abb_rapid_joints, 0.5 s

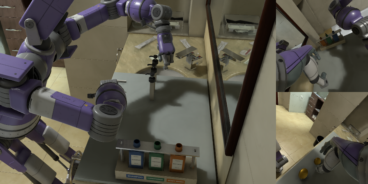R joints 106 11 -107 114 70 -40 1, 273 144 56, 0 0 -100, -27 96 0, 46, tips 15 16 124, 23 77 125, 6 78 125, -10 40 66. L joints 130 60 -92 95 118 -68 -37, 519 204 277, 0 1 -100, -35 94 1, 32, tips 16 -15 109, 16 -79 109, 6 -44 74, -10 -40 66. Torso joints 412. Base. Camera 570 -843 921, -12 79 -60, 99 15 0
T_ROB_R: MoveAbsJ [105.7,11.5,-107.3,114.5,70.1,-40.3,1.4], vmax, fine, tool0;
T_ROB_R: g_MoveTo 46.5;
T_ROB_R: Set_thumb [15.1,16.1,124.5];
T_ROB_R: Set_index [23.4,77.3,125.2];
T_ROB_R: Set_middle [6.0,77.8,125.1];
T_ROB_R: Set_ring [-9.9,40.5,65.6];
T_ROB_L: MoveAbsJ [129.5,59.7,-92.2,94.6,118.2,-67.6,-37.4], vmax, fine, tool0;
T_ROB_L: g_MoveTo 32.0;
T_ROB_L: Set_thumb [15.8,-14.6,108.6];
T_ROB_L: Set_index [15.6,-79.4,108.9];
T_ROB_L: Set_middle [6.2,-43.7,74.5];
T_ROB_L: Set_ring [-10.0,-40.1,66.0];
Set_torso [412.5];
Set_base [0.0,0.0,0.0];

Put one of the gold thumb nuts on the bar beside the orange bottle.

T_ROB_R: MoveAbsJ [102.8,11.3,-109.1,112.1,67.7,-38.7,0.1], vmax, fine, tool0;
T_ROB_R: g_MoveTo 31.5;
T_ROB_R: Set_thumb [15.2,23.4,124.5];
T_ROB_R: Set_index [23.4,68.6,125.2];
T_ROB_R: Set_middle [6.0,69.7,125.0];
T_ROB_R: Set_ring [-9.9,40.9,65.4];
T_ROB_L: g_MoveTo 32.2;
T_ROB_L: Set_thumb [15.7,-14.5,108.7];
T_ROB_L: Set_index [15.4,-79.3,108.6];
T_ROB_L: Set_middle [6.1,-43.7,74.4];
T_ROB_L: Set_ring [-10.0,-40.1,65.3];
